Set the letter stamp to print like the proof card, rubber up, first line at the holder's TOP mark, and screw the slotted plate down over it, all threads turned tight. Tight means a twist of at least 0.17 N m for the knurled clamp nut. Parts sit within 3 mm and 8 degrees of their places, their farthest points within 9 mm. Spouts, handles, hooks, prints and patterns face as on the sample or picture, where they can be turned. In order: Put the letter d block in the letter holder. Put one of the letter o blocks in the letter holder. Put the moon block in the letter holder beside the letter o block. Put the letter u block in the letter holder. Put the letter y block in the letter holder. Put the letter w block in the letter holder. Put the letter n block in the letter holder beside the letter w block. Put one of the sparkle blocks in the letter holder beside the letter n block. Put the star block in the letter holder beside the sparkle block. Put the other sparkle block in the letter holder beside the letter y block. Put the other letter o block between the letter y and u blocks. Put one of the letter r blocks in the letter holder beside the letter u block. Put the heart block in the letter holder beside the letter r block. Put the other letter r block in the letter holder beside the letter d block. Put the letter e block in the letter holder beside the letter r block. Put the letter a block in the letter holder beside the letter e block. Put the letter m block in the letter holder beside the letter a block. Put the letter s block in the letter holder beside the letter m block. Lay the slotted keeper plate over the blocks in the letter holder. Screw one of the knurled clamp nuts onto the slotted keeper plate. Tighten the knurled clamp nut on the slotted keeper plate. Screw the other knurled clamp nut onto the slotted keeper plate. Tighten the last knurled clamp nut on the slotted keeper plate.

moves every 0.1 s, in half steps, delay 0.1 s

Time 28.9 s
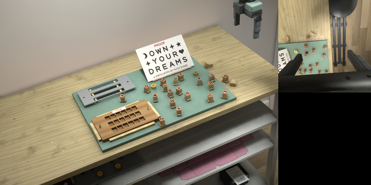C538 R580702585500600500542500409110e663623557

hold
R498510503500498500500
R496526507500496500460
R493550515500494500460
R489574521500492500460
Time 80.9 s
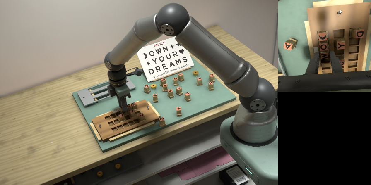C538 R458763565500600500541500409026e513646523

R598486533500508500500e551462509
R604492534500510500500
R605498533500512500500
R607500534500512500500
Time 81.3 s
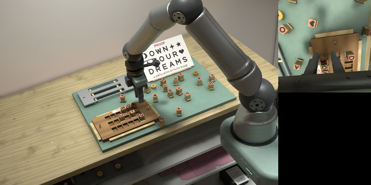C538 R480760572499600500534500406030e525638526

R606502535500510500500
R606502535500510500500
R606502535499512497500
R606502535499512497500
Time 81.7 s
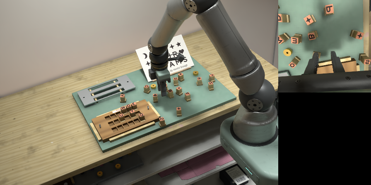C538 R504761580499600500526500403030e535634530

R606504535500512500500
R607504534500512500500
R607504534501510498500
R604506534501510498500
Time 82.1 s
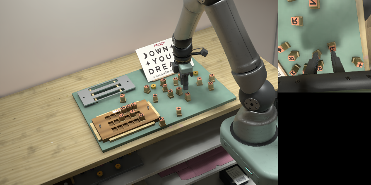C538 R524762587499600500518500402030e544631535

R595506531500510500500
R580506528500506500500
R559504519
R537502512
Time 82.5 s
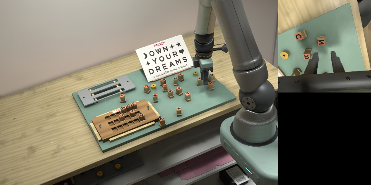C538 R544763594499600500513500401030e549631541

R517502506
hold
R500500500
hold
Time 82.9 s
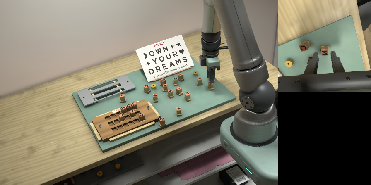C538 R547763595499600500513500401030e550632541

R500502500
R500512500
R500524500500502500500
R500532500e479516522
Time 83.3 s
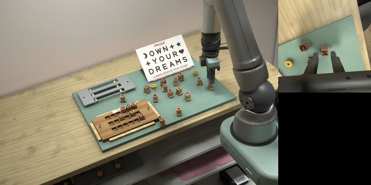C538 R547765595499600500513500401030e549633544

R500530500e480516523
R498520499e491510518
R500512500e498504511
hold
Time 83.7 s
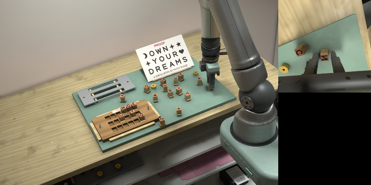C538 R547770595500600500512500401030e546635547

hold
R500500500500500500470
R500500500
hold
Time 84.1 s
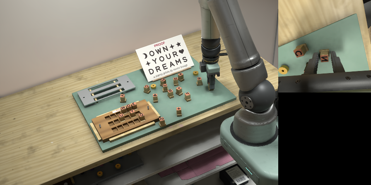C538 R547771595500600500512500401017e546635548

hold
R500496500
R498480499
R492462497
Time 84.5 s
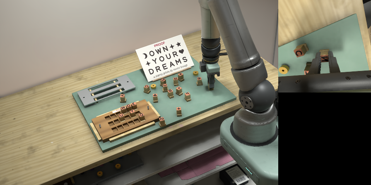C538 R547768595500600500512500401017e546634546

R463450488500498500500
R432448477498494499500
R411460471498492499500
R404474468500492500500
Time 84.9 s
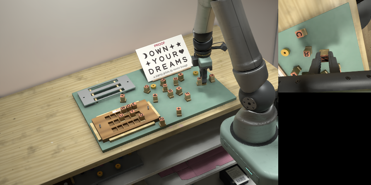C538 R534759590500600500516500401017e547630535

R399484468500490500500
R399490465500490500500
R399496465500490500500
R400498466499490502500
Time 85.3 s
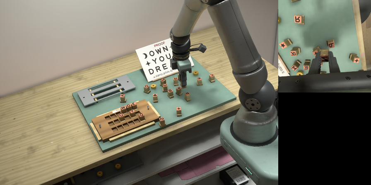C538 R509756582501600500524500403017e541631529

R399500468499490502500
R398502467500490500500
R398502467502490501500
R399502465501490503500
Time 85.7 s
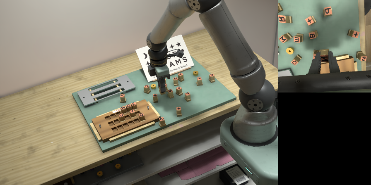C538 R489756575501600500530500405017e531634526

R400504466499490502500
R399506468500490500500
R399506468500490500500e446532484
R400506466499490502500e447534482
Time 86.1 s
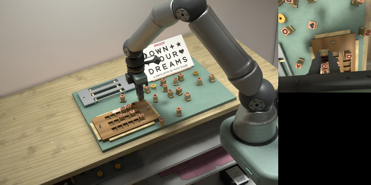C538 R464758566500600500539500408017e520641523

R410506470499492502500e454532487
R425506475e462530492
R447504482500498500500
R466502490
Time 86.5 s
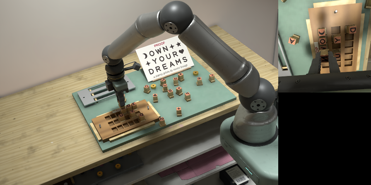C538 R451759561501600499541499409017e511647521

R483500496
hold
R500500500
hold
R500502500
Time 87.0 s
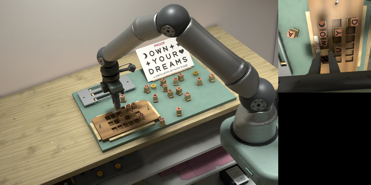C538 R448759561500600499541499409017e510648521

R500514500
R500528500502500501500
R500534500
R501534498
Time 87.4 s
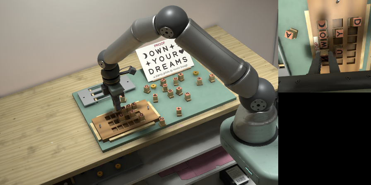C538 R448765561500600500541500409017e508650521

R500530500
R500522500
R500514500
R502506501500500500510
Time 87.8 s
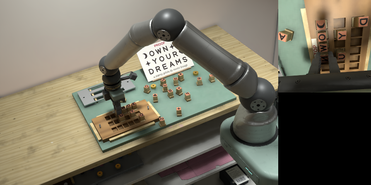C538 R448769561500600500541500409017e506652522

R502502501500500500509
R500498500
R500478500
R505460503500498500500
